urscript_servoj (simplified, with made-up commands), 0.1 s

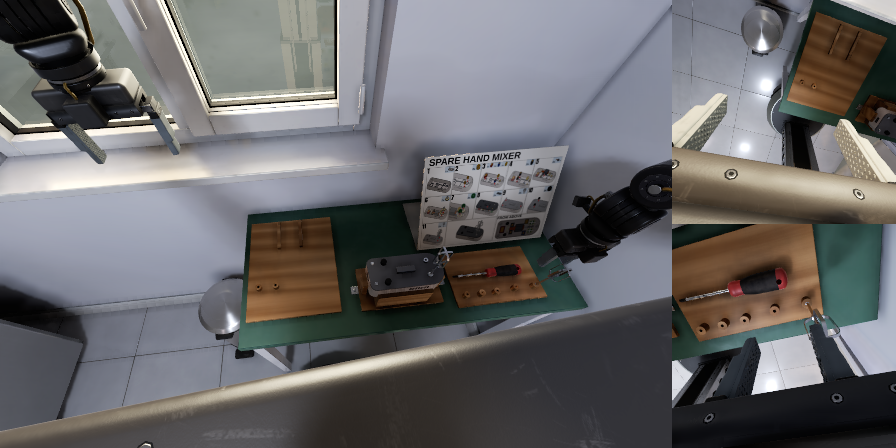R joints 80 85 -112 99 -58 -5 -74, 322 -604 173, 0 0 -100, -6 -100 0, 52. L joints 126 29 -119 100 -75 29 157, 531 252 482, 0 0 -100, 0 -100 0, 110. Torso joints 899. Base. Camera 119 -14 802, 54 -10 -84, -18 -98 0
right: servoj([1.3986, 1.4920, -1.9577, 1.7305, -1.0161, -0.0944, -1.2927])
right: rq_move(135)
left: servoj([2.2072, 0.5080, -2.0842, 1.7457, -1.3019, 0.5088, 2.7342])
left: rq_move(0)
set_torso([0.899])
set_base([0.000, 0.000, 0.0000])

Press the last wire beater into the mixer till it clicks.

right: servoj([1.3792, 1.5255, -1.9547, 1.6477, -0.9934, -0.0506, -1.3973])
left: servoj([2.2068, 0.5080, -2.0851, 1.7445, -1.3019, 0.5086, 2.7327])
set_base([0.000, 0.000, -0.0002])
